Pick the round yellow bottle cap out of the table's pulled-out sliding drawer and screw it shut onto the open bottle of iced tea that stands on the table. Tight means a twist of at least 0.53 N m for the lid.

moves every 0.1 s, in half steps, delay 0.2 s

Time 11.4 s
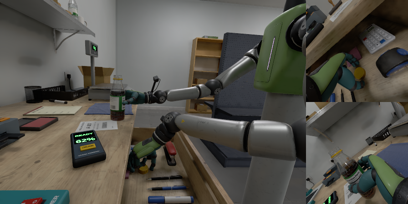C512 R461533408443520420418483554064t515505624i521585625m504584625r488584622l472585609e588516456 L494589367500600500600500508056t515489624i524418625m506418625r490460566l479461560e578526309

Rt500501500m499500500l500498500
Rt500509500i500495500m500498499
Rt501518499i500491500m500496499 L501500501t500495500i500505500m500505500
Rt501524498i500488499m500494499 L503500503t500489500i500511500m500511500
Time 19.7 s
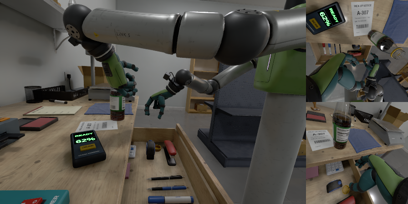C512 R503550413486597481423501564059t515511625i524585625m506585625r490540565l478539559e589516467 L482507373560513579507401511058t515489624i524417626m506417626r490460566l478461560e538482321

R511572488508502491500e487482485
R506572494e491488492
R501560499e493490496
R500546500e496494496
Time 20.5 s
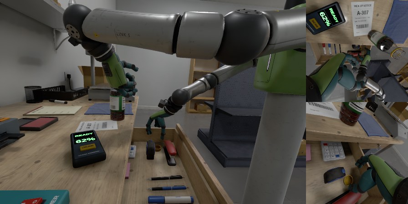C512 R507574410497600492425503567066t515506625i524587625m506587625r490540566l478539560e583509460 L482507373560513579507401511058t515489624i524417626m506417626r490460566l478461560e538482321

hold
hold
R501502501
R501506501503500500500
R501510501
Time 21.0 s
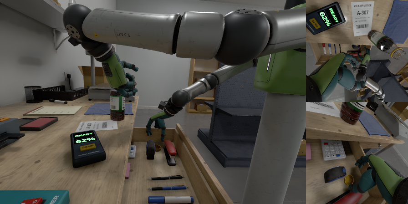C512 R507575410497600492425503567066t515506625i524587625m506587625r490540566l478539560e583509460 L482507373560513579507401511058t515489624i524417626m506417626r490460566l478461560e538482321

R501510501503500500500
R500510500503500500500
R501510499503500500500
R501512499
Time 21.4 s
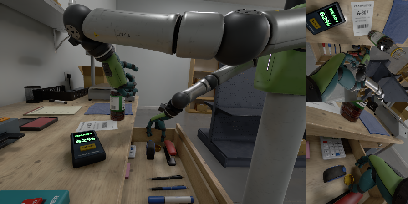C512 R507577411497600495425502567066t515506625i524587625m506587625r490540566l478539560e583510458 L482507373560513579507401511058t515489624i524417626m506417626r490460566l478461560e538482321

R500512500
R500510500
R500510500
R500512500
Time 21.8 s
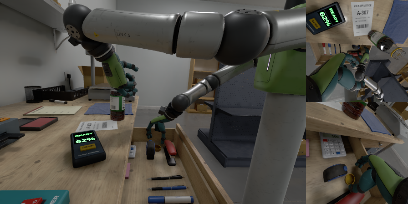C512 R507579410497600495425501567066t515506625i524587625m506587625r490540566l478539560e584511457 L482507373560513579507401511058t515489624i524417626m506417626r490460566l478461560e538482321

R500512500
R500512500
R500510500
R500510500
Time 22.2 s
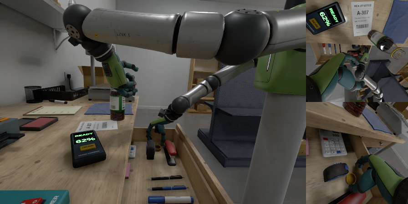C512 R507582410497600495425501567066t515506625i524587625m506587625r490540566l478539560e584511456 L482507373560513579507401511058t515489624i524417626m506417626r490460566l478461560e538482321

R500510500
R500510500
R500512500
R500512500
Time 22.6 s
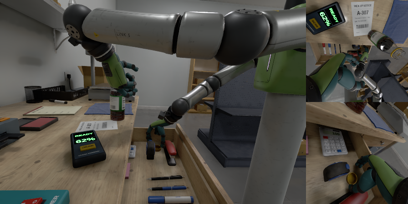C512 R507584411497600495425501567066t515506625i524587625m506587625r490540566l478539560e585512455 L482507373560513579507401511058t515489624i524417626m506417626r490460566l478461560e538482321

R500510500
R500510500
R500512500
R500512500
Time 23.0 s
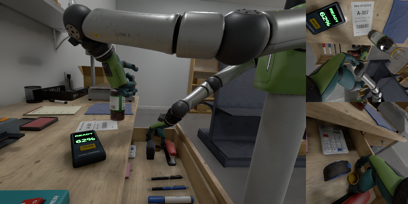C512 R507587410497600495425501567066t515506625i524587625m506587625r490540566l478539560e586513454 L482507373560513579507401511058t515489624i524417626m506417626r490460566l478461560e538482321

R500510500
R500510500
R500512500
R500512500e498496493
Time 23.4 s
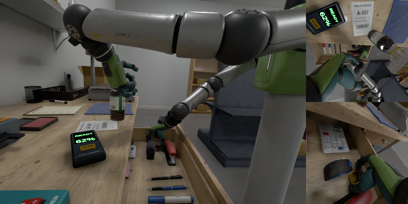C512 R507589410497600495425501567066t515506625i524587625m506587625r490540566l478539560e586513452 L482507373560513579507401511058t515489624i524417626m506417626r490460566l478461560e538482321

R501500499
Rm501502501
Rm501501501
R500500500
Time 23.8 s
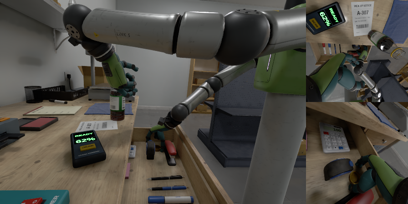C512 R507590410497600496425501567066t515506625i524587625m506587625r490540566l478539560e586513452 L482507373560513579507401511058t515489624i524417626m506417626r490460566l478461560e538482321

hold
hold
Rm500501500
R500500500
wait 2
R501500501t500504500i500494500m500494500
Rt500510500i500489500m500489500
Rt500511500i500488500m500488500
R501500499t500510500i500488500m500488500
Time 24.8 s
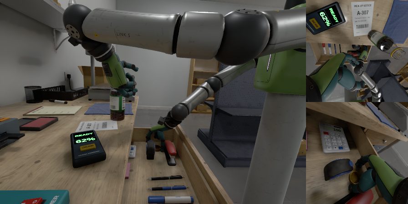C512 R507589411497600495425501567065t515506625i524586625m506587625r490540566l478539560e586513452 L482507373560513579507401511058t515489624i524417626m506417626r490460566l478461560e538482321

R503500497t500510500i500488500m500488500
Rt500510500i500495500m500495500
R501500499t500506500i500495500m500498500
Rt500504499i500498500m500497499
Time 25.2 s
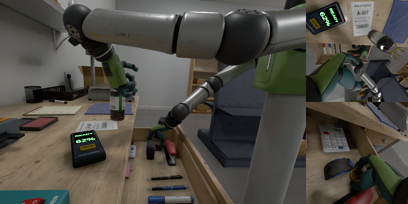C512 R508589410497600495425501567036t515519625i524570626m506570626r490540566l478539560e586513452 L482507373560513579507401511058t515489624i524417626m506417626r490460566l478461560e538482321

Rt501511497i499493498m500492497r500500498l501500498
Rt502519495i499489497m499488496r500500497
Rt502521495l501501497
Rt502523494i499489497m499488496r500500497
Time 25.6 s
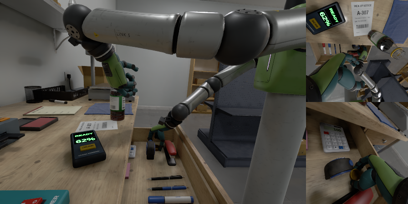C512 R508589410497600495425501567034t515520625i524568625m507570625r490540565l479539559e586513452 L482507373560513579507401511058t515489624i524417626m506417626r490460566l478461560e538482321

Rr500500497l501500497
Rl500500498
Rr500500497l500500498
R500490500l500500498
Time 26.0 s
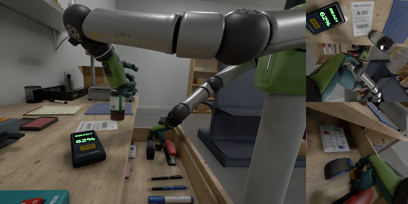C512 R508589410497600495425501567032t516521624i524568625m506569625r490540562l479540556e586513452 L482507373560513579507401511058t515489624i524417626m506417626r490460566l478461560e538482321

R500476500
R499458501t501522494i498488497r500501497l500501498
R497442503
R496420502
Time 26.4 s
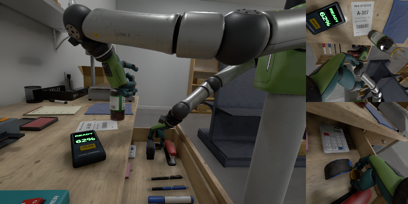C512 R508587410497600495425501567032t516521624i524568625m506569625r490540559l479540553e585512454 L482507373560513579507401511058t515489624i524417626m506417626r490460566l478461560e538482321

R497404500r500501499l500501499
R499412501496500504500
R502426504490500507500e484470549
R504448507482500513500r499501499e493478560
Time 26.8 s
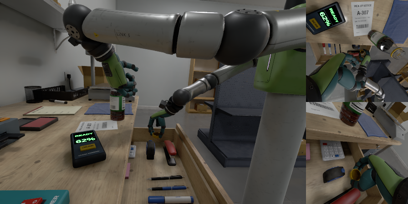C512 R507567410497600495425501566032t515521624i524568625m506569625r490542557l478541552e582508462 L482507373560513579507401511058t515489624i524417626m506417626r490460566l478461560e538482321

R504468507476498519500
R507474507471498522500
R507472507471498522500
R507470507471498522500
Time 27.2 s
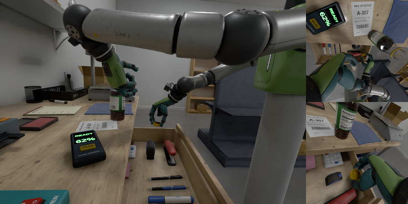C512 R508558411487598483425501566032t515521624i524568625m506569625r490542556l478542551e582505472 L482507373560513579507401511058t515489624i524417626m506417626r490460566l478461560e538482321

R507466507471498522500e528514554
R509468508472498523500e531514551
R509468508472498523500e534518546
R507468507471498522500
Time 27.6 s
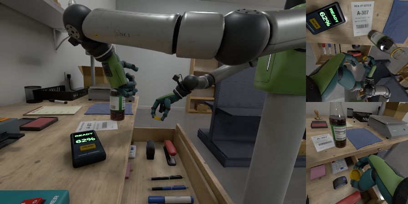C512 R509550412471588462424503564032t515521624i524568625m506569625r489542556l478542551e588509485 L482507373560513579507401511058t515489624i524417626m506417626r490460566l478461560e538482321

R507468507471498522500e545532531 L501500501
R506468508471500522500 L506500506
R506468508471500522500 L510502512
R507470507472498523500 L518504522
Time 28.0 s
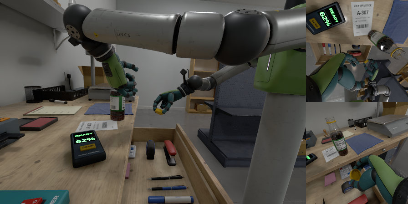C512 R510541413456569442422503563032t515521624i524568625m506569625r489542556l478542551e600516495 L482507374560513579507401511058t515489624i524417626m506417626r490460566l478461560e539482320

R507470507472498523500 L523506530
R507470507471498522500 L531506537499498501500
R506468506471498522500e541526506 L535506544
R506468506472498523500e541528500 L538506547
